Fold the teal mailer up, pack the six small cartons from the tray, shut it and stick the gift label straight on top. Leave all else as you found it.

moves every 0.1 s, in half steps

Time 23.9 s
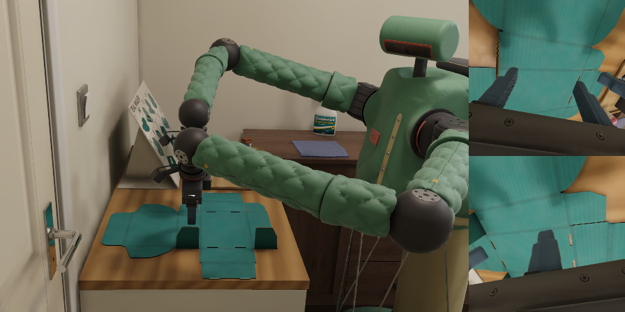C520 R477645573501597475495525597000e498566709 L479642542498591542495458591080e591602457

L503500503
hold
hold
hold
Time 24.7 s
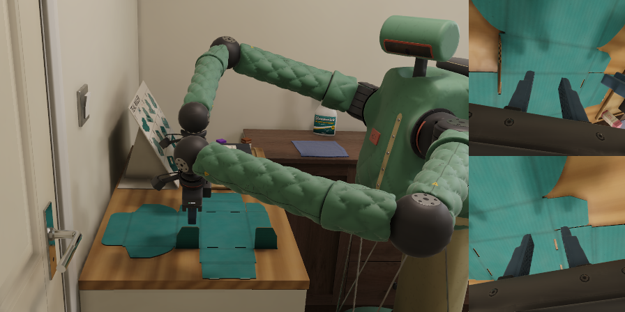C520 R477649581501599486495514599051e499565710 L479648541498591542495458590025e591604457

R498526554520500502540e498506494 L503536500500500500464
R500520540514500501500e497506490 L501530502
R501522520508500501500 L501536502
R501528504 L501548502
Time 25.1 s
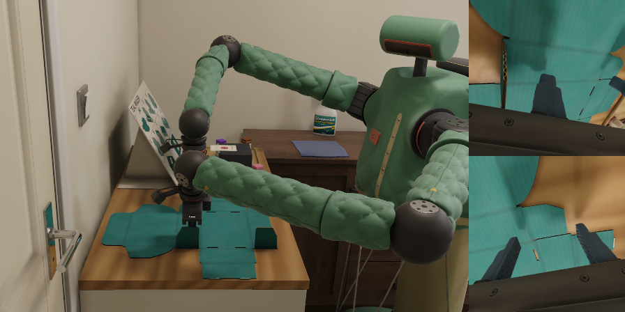C520 R476655587500600495495505600080e499564710 L479657541498591542495457590000e592607457

R502532496 L501540502
R502528496 L501526502e488510508
R503516497 L501518502e488508508
L503520503
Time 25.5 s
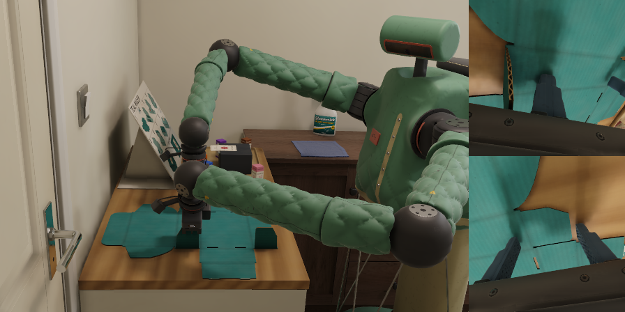C520 R477660586500600495495505600080e498567708 L479661541497590543495457590000e592609457

L503522503
hold
hold
hold
hold
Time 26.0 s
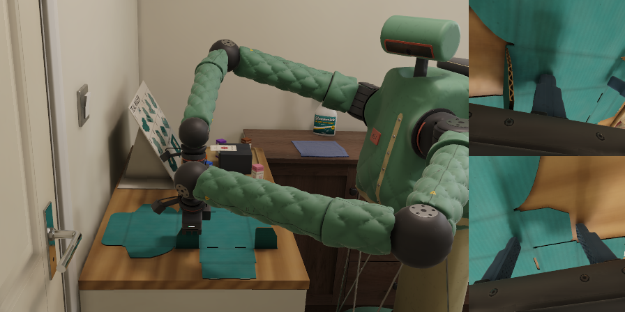C520 R477660586500600495495505600080e498567708 L479662541497590543496457590000e592610457

hold
R500506500
R499512498
R499508493
R500500487
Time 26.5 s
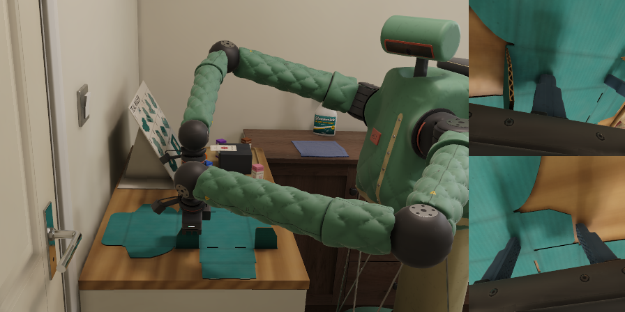C520 R476662585500600495495505600081e497568707 L479662541497590543496457590000e592610457

R501496489
R502490493
R502478493489498499500
R501470492480498501500
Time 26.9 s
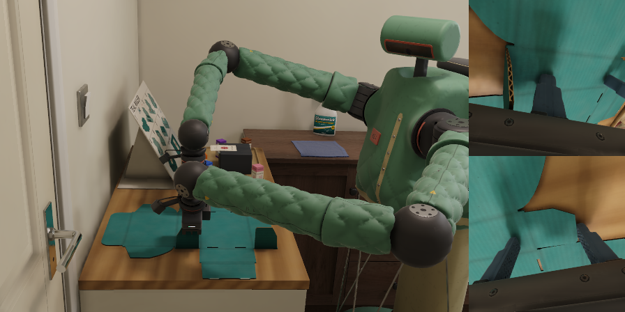C520 R476661584501600494495506600082e497568707 L479662541497590543495457590000e592610457

R502462490472500500500e502514543
R501456486467500499500e503518547
R502456477470500499500
R503460469475500498500 L502520506499500498500
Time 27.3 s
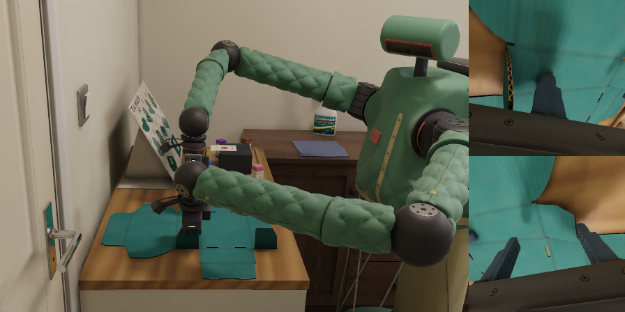C520 R476652582501597476495524597082e499569716 L479662541497591542495457590000e592610457

R504468458480500498500 L503520503
R504478449484500500500
R505490438
R506504432492498499500e486520444
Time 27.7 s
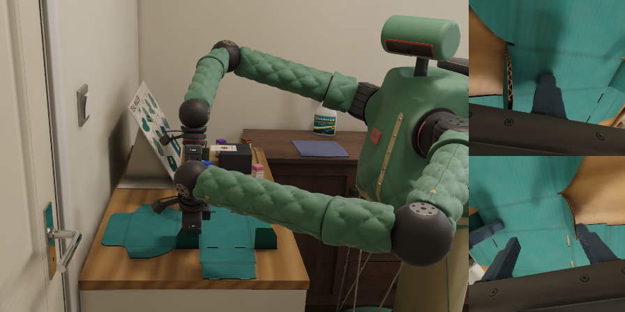C520 R477644573501595469495531595080e498569713 L479662541497591542495458591000e591610457

R504522434e486524441
R504536439
R503548451
R505542462
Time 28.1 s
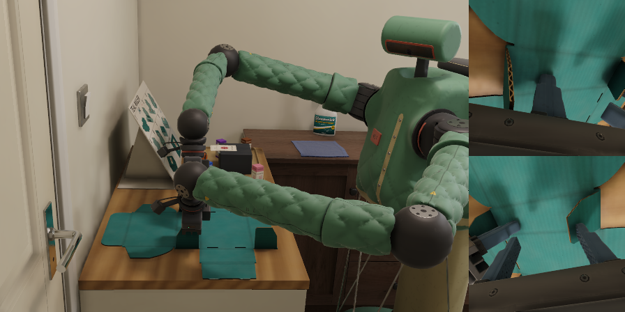C520 R477650560502595467495533594080e496572701 L479662541497590543495457590000e591610457

R503526476
R504524483
R504518492
R503512497
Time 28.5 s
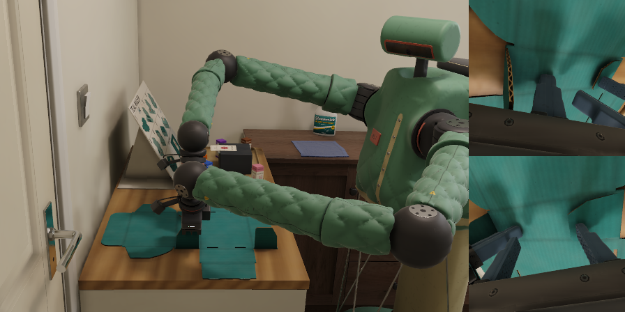C520 R478656556502594466495534594080e495576697 L479662541498590543495457590000e591610457

hold
R500500503
R501486507
R500468513
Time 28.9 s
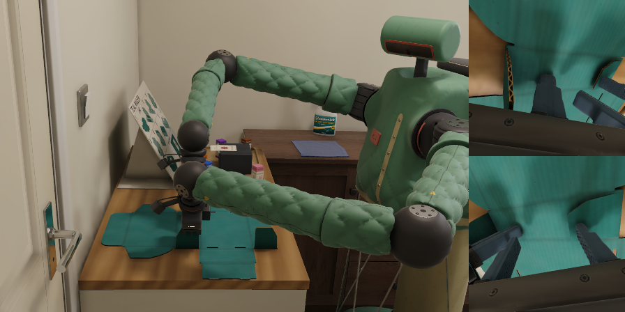C520 R478655557502594466495534594080e495575697 L479662541498590543495457590000e591610457

R500452518e503484510
R499446524e505480512 L504514505
R500444528503500500500e506476513 L504490505
R503444534507500499500 L507466505
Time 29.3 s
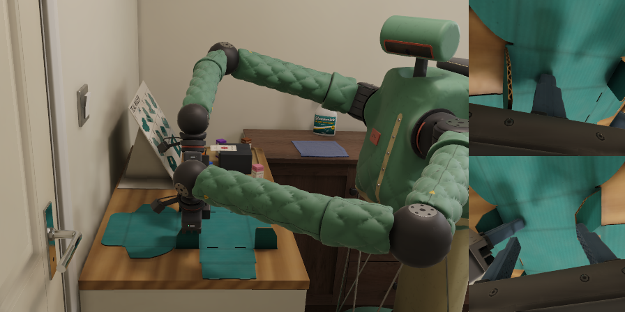C520 R477644562502595467495533594080e497569702 L479660541498591542495458590000e591609457

R521460534508500501500 L521464506
R542482538508500501500 L541476505
R560496546510500502500 L562488505
R572502554511500501500 L575490505e540500479
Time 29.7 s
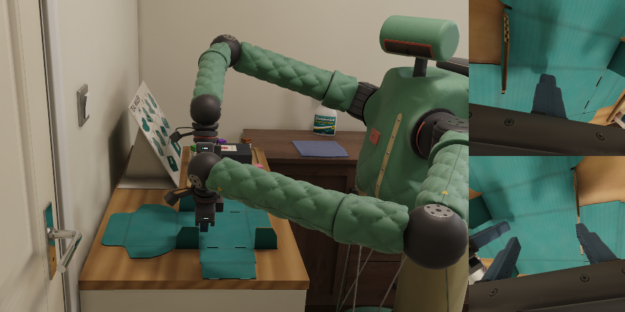C520 R487641571501597474494526596080e499563708 L489656542498591542495458591000e597608454

R580504558513500500500e510480521 L580490505e546498477
R580506558513500500500e510480515 L580490505e547500478
R576514553513500500500e506486508 L579492507e546502480
R577528548516500500500e502494496 L579492507e547502481
